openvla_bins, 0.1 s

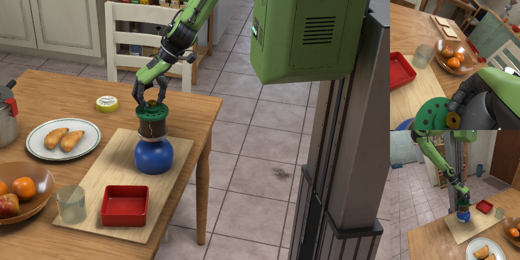R -129 -84 1612, 0 81 58, -94 20 -28, 27, tips 17 25 124, 23 67 124, 6 68 125, -10 42 57. Base. Camera 1086, 1 -83 -56

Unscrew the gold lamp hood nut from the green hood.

128 128 128 128 144 137 80 128 128 128 128 129 129 128 129 129 128 128 130 128 128 128
